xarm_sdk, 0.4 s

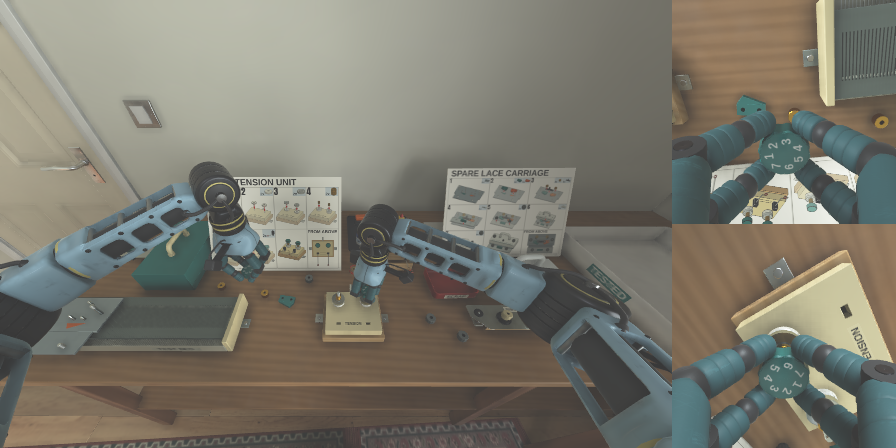R 466 -81 95, 0 0 -100, -87 50 0, 9, tips 19 -12 131, 19 12 130, -19 14 130, -19 -13 131. L 464 201 183, 0 -1 -100, 12 99 -1, 9, tips 19 13 131, 19 -13 131, -19 -13 131, -19 15 131. Base. Head 0 40. Camera 140 0 597, 76 0 -65, 0 -100 0
right.set_servo_cartesian([466.2, -80.8, 95.0, -179.9, 0.2, -119.7])
right.set_gripper_position(66)
right.move_thumb(18.9, -12.5, 130.6)
right.move_index(18.6, 12.4, 130.1)
right.move_middle(-18.6, 13.9, 130.3)
right.move_ring(-18.6, -13.3, 130.6)
left.set_servo_cartesian([463.9, 200.9, 183.3, -179.7, -0.1, 173.0])
left.set_gripper_position(72)
left.move_thumb(18.5, 12.6, 131.1)
left.move_index(18.6, -13.0, 130.5)
left.move_middle(-18.6, -13.5, 130.8)
left.move_ring(-18.6, 14.9, 130.6)
base.move(0.0, 0.0, 0.0)
head.move(0.0, 40.1)

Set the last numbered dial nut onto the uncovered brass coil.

right.set_servo_cartesian([466.0, -80.2, 94.6, -179.8, 0.1, -177.9])
right.set_gripper_position(0)
right.move_thumb(18.6, -8.7, 128.6)
right.move_index(18.6, 6.3, 127.7)
right.move_middle(-18.6, 6.8, 127.7)
right.move_ring(-18.6, -5.9, 127.8)
left.set_servo_cartesian([463.8, 201.0, 183.4, -179.6, -0.1, 173.0])
left.set_gripper_position(0)
left.move_thumb(18.8, 10.3, 129.7)
left.move_index(18.6, -9.8, 129.4)
left.move_middle(-18.6, -8.9, 129.2)
left.move_ring(-18.6, 10.3, 129.0)
base.move(0.0, -0.2, 0.0)
